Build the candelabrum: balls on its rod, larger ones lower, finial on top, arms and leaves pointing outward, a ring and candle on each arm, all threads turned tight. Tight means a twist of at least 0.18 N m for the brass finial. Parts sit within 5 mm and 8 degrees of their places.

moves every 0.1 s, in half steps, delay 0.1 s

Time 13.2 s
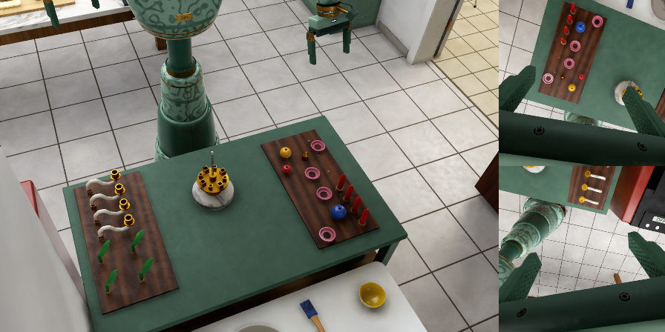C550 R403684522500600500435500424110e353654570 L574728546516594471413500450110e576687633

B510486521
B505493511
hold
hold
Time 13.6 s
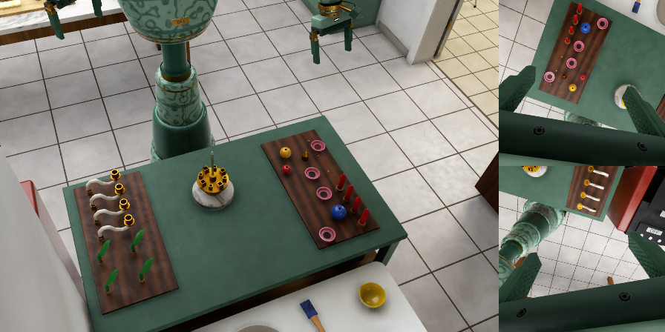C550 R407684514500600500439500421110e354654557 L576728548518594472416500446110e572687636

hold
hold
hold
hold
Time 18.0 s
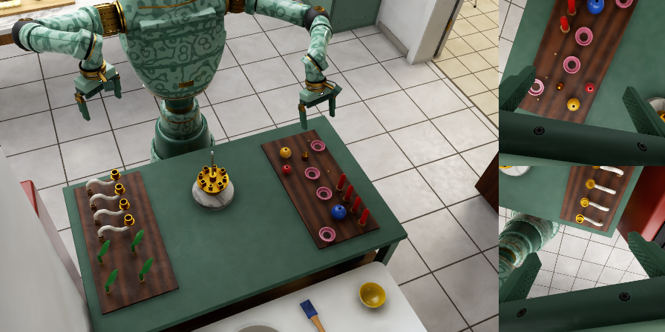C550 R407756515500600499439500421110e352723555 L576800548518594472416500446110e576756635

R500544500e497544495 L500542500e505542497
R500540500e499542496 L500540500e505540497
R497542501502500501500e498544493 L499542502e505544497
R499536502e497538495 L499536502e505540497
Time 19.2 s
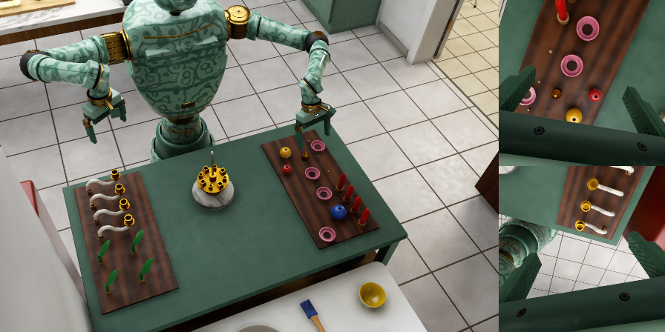C550 R407781515500600500439500421110e350749552 L576825548518594472416500446110e580782635

R499516502e499522497 L500514500e503522497
R499508504498500499500 L499508502
L499504504
hold
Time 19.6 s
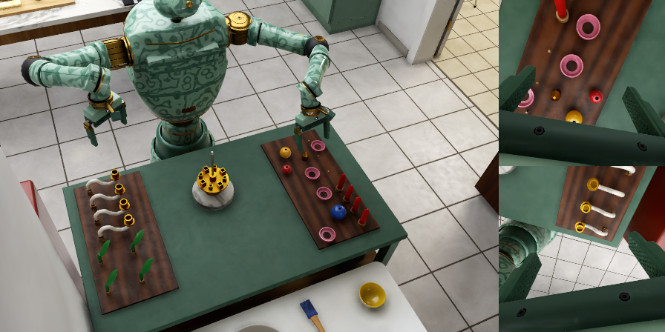C550 R407783515500600499439499421110e350754551 L576827548518594472416500446110e581787634

hold
hold
hold
R500502500
R500512500e501512498 L500510500e503512497
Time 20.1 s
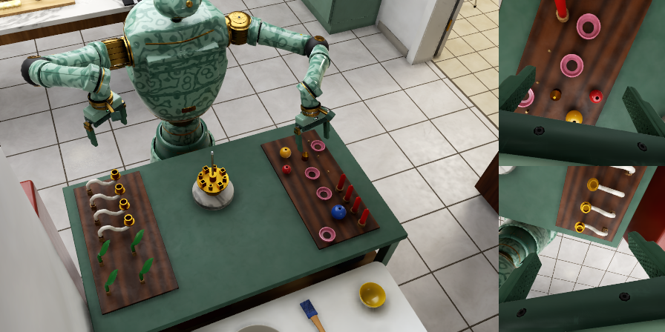C550 R407784515500600499439499421110e350754551 L576828548518594472416500446110e581787635

R501528498e500528494 L500528500e506530496
R501544496502500501500e499544491 L501546498502500501500e506546496
R501550498e497548491 L501552498e506550496
R499550502e497550491 L499552502e508550496
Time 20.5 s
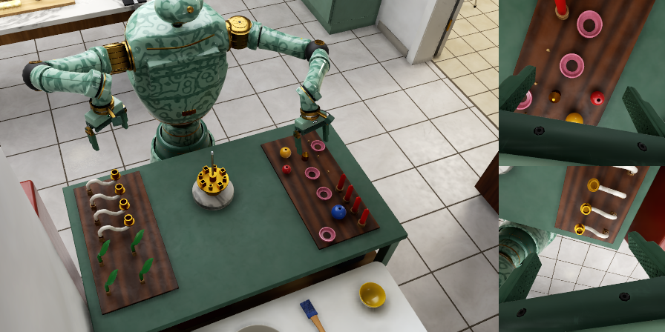C550 R407788514500600500439500421110e350759550 L576832548518594472416500446110e582792634

R499542502e497548491 L499542502e509548499
R499538502e497546491 L500538500e507544498
R499532504e496540492 L499532502e507540498
R499518504e499530496 L497514501e509532499
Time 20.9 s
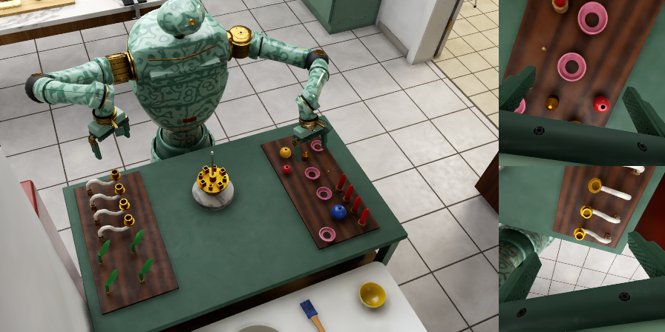C550 R407799514500600500439500421110e349770548 L577843548518594472416500446110e584803633

R499504504 L499502502498500499500
L499498502
R499498504498500499500
hold
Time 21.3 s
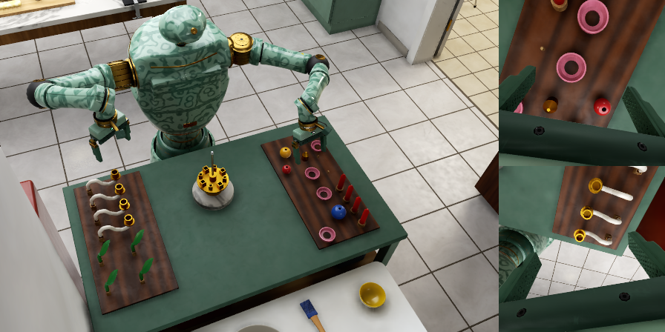C550 R407802515500600500439500421110e349774548 L577845548518594471416500446110e585807633

hold
L510498482498498499460
L520490462497496497500
L532486439490492493500
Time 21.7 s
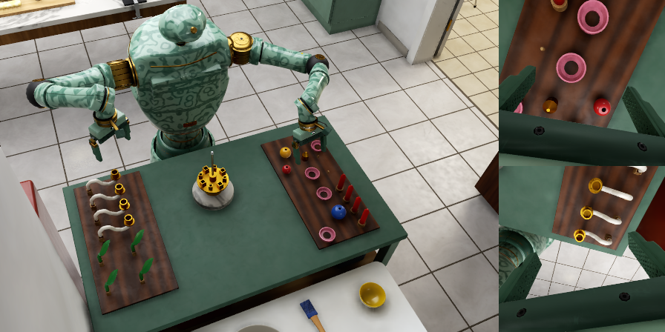C550 R407802515500600499439499421110e349774548 L577845547518594471416500445099e584807632

L541484423483488488500
L548486415480486485500
L551490411480486483500
L549494411479486481500e476490444
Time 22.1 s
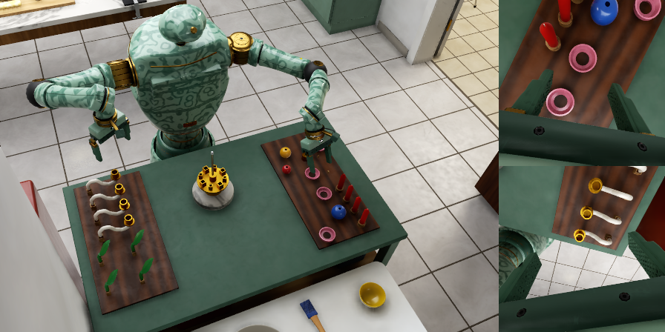C550 R407802515500600499439499421110e349774548 L586843531527589464421500439070e581807622

L549498413479484481500e474476443
L549504413479484481500e468480442
L547514418479486481500e464490440
L540536433481486481500e464502449
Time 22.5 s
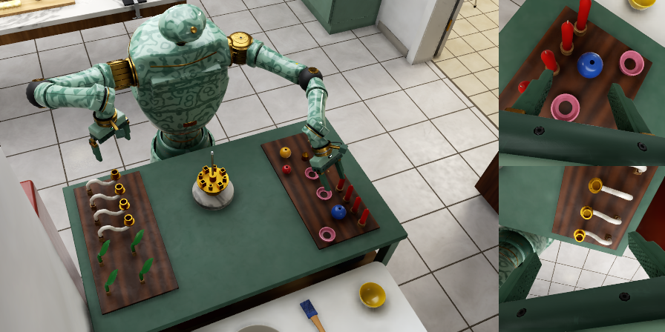C550 R407802515500600499439499421110e349774548 L597843512543579457428501430070e575804609

L529556455483488482500e469512459
L516556476487492488500e479514474
L505542491494496494500
L500522500
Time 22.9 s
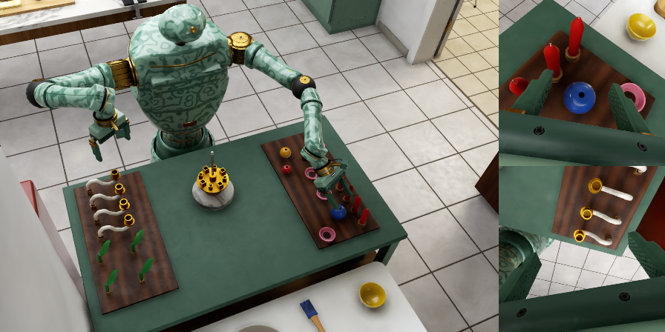C550 R407802515500600499439499421110e349774548 L603853501556568453435500424070e568806599

hold
hold
L500500500
hold
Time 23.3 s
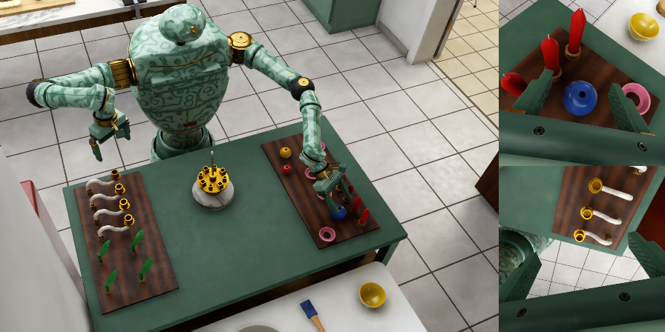C550 R407802515500600499439499421110e349774548 L603855501557567452435500424070e568807599

L498510499
L497528497
L496542494
L497546495e487516488
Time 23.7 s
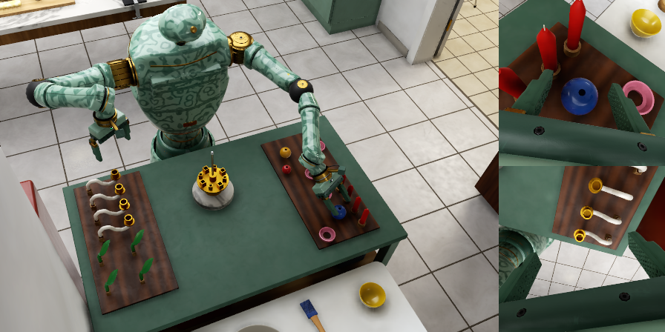C550 R407802515500600499439499421110e349774548 L603859500556567452435500424070e567809598

L499542497e488512490
L500532500498500499500
L497524501
L499512502
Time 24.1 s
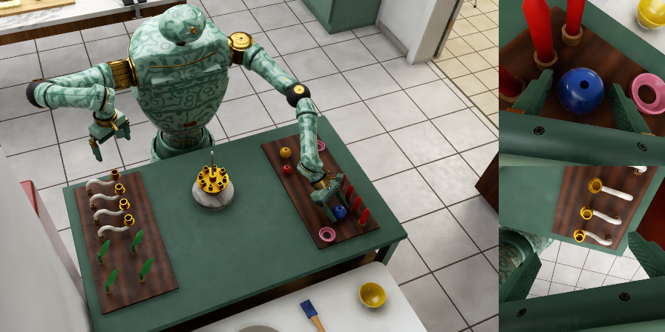C550 R407802515500600499439499421110e349774548 L603869499557567452435500424070e564812596

L500502500
hold
L499498502500500500460
L499498502500500500460
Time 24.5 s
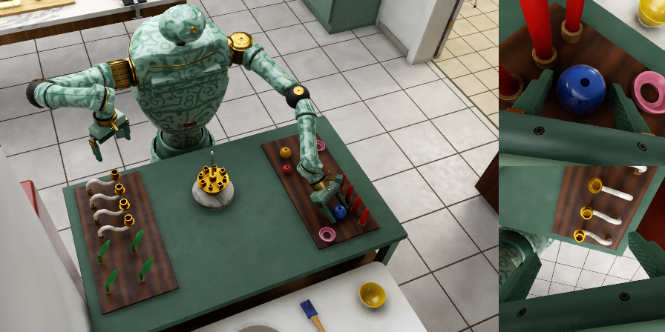C550 R407802515500600499439499421110e349774548 L603869499557567452435500424070e564813596

L500498500500500500460
L500498500500500500490
L499498502500500500490
L499498502500500500490
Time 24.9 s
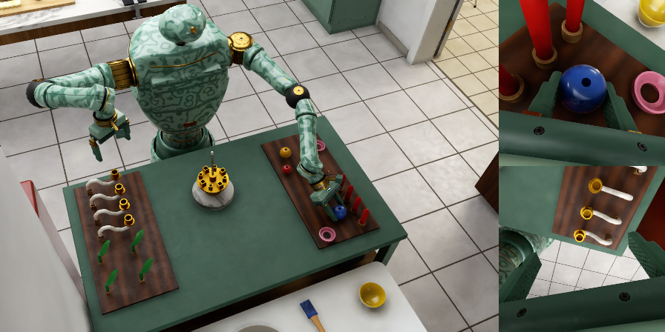C550 R407802515500600499439499421110e349774548 L603869499556567452435500424049e564813596

R499498502
hold
L499492502
L499478502
L500468500
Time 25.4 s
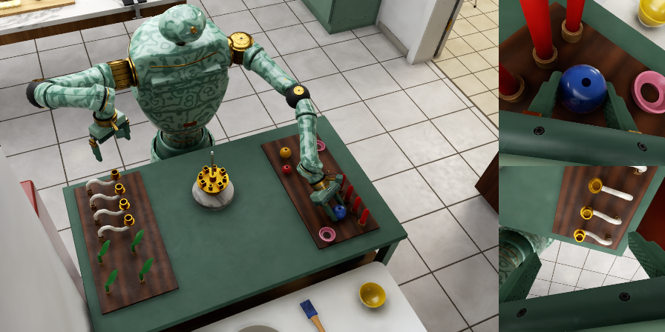C550 R407802515500600499439500421110e349774548 L603869499556567452435500424049e564813596

L498470499
L499476502
hold
hold
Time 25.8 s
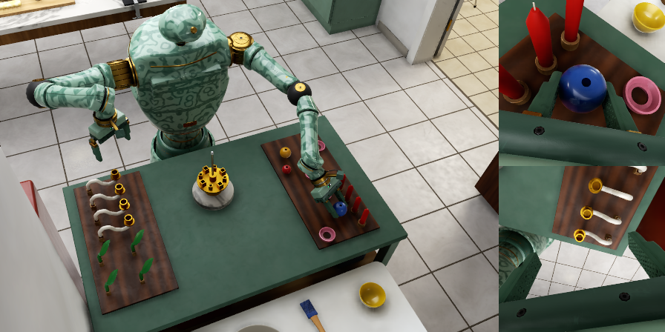C550 R407802515500600499439500421110e349774548 L603863499556567452435500424049e565810596

hold
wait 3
L497496501
hold
hold
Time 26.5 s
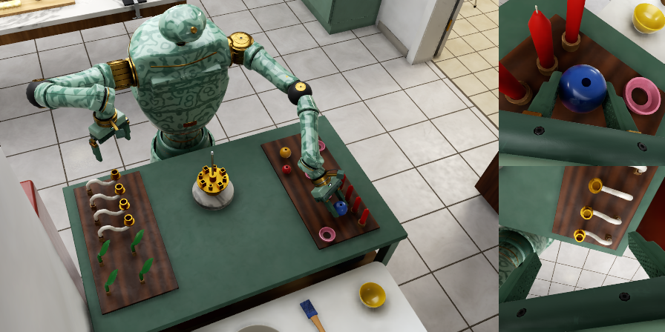C550 R407802515500600499439499421110e349774548 L603863499556567452435500424049e565810597

hold
L497472501
L488446505500504500500
L465426510500514500500
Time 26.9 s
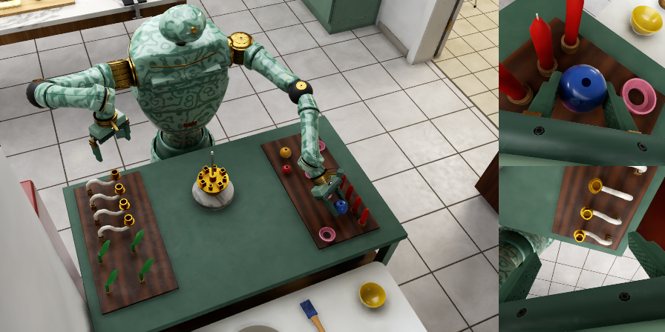C550 R407802515500600499439500421110e349774548 L602859499556567452435500424049e566809597

L440424517500522500500
L419432523500530500500
L408444525501534503500
L401452527501536503500
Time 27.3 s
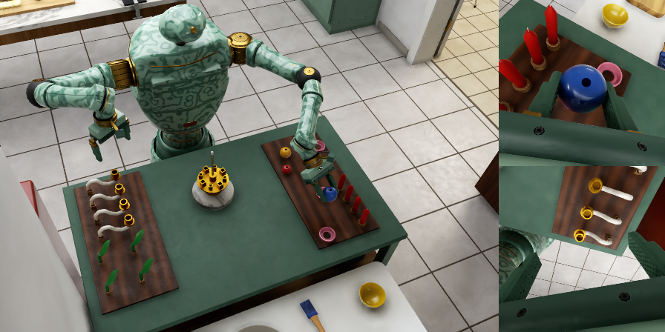C550 R407802515500600499439500421110e349774548 L588845503547567442422500437049e573800605

L397454528501536503500e518470535
L397456528500536500500e514470530
L396456530500538500500
L396456530502538501500
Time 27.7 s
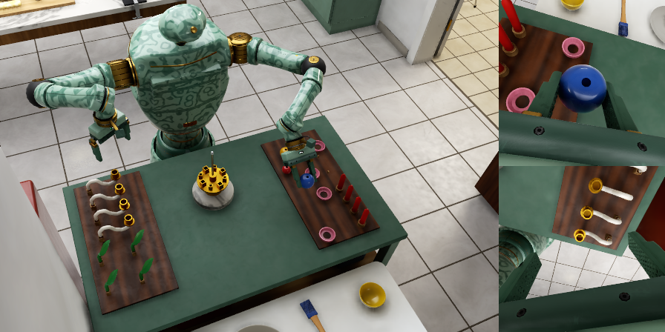C550 R407802515500600499439500421110e349774548 L566835509530567432408500460049e577793613

L398454530502536501500
L395454532502536501500
L395456532501538503500
L395454532499538502500
